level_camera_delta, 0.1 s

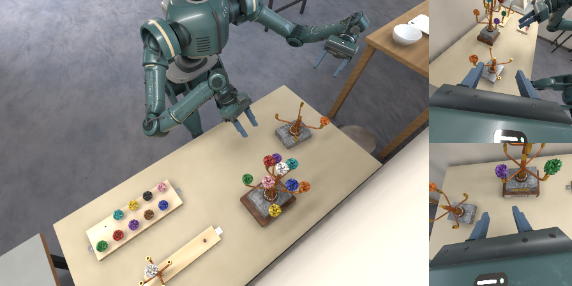R 106 734 518, 52 73 -43, -65 2 -76, 50. L 411 675 747, -56 49 -67, -77 -1 64, 70. Base. Camera 945, -2 85 53, 100 3 0

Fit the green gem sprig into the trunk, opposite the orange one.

R449502478500515501500 L500500500500500500500 B500500500
